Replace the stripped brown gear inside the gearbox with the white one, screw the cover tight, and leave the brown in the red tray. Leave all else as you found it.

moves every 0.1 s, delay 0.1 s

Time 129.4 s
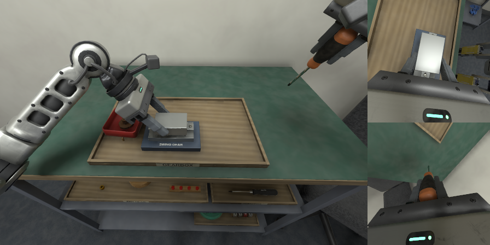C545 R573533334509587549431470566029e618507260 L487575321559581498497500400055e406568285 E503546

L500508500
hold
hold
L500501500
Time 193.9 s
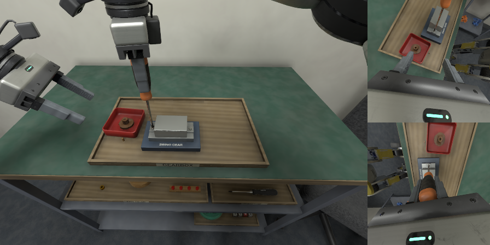C545 R477545322500600500492500600029e544500297 L442558320565575510515500401075e378555260 E503546

R500504500500560500500
R500504500500560500500e498490496
R500504500500561500500e499489495
R500504500500561500500e499490495
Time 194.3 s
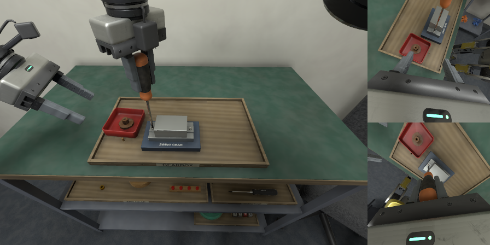C545 R477545322500600500571500570029e544497296 L442558320565575510515500401075e378555260 E503546

R499504500500561500500
R499504500500561500500
R499504500500561500500
R499504500500560500500
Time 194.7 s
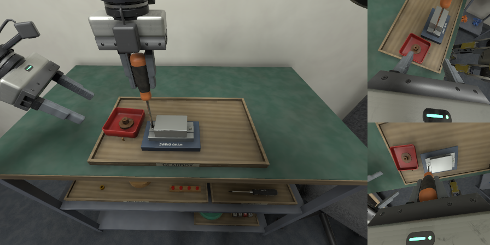C545 R477545322500600500598500479029e543491293 L442558320565575510515500401075e378555260 E503546

R499504500500560500500
R499504500500557500500
R499504500500537500500
R500504500500515500500
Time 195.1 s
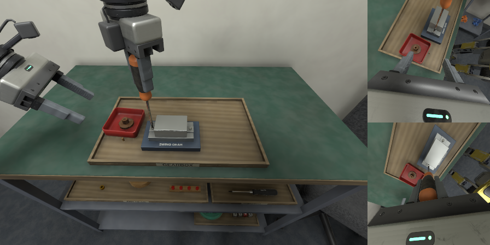C545 R477545322500600500559500419029e542488291 L442558320565575510515500401075e378555260 E503546

hold
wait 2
R500503500
R500499500
R500495500500496500500
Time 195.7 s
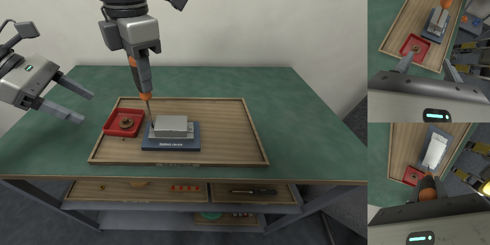C545 R477545322500600500557500418029e542487290 L442558320565575510515500401075e378555260 E503546

R500495500500476500500
R500497500500454500500
R500500501500443500500
R501500500500441500500
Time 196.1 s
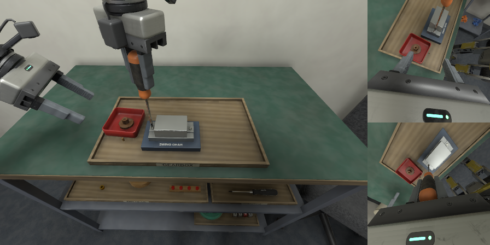C545 R477543321500600500587500451029e543489291 L442558320565575510515500401075e378555260 E503546

R501500500500441500500
R501500500500441500500e501506504
R500500501500441500500
R500499500500440500500
